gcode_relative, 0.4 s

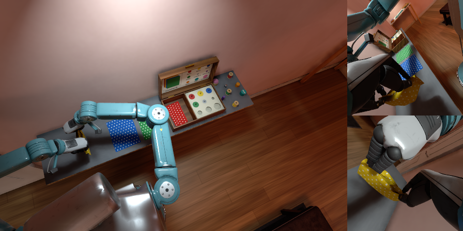R 515 39 174, 23 0 -97, -1 100 0, 0, tips 17 40 123, 17 54 123, 7 45 63. L 406 35 175, 3 0 -100, -14 99 0, 0, tips 15 -36 124, 17 -51 125, 6 -45 64. Base. Camera 80 -188 1136, 32 -23 -92, -40 -91 9

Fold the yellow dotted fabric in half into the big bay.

M100 (base) 1.1 -60.7 0.0
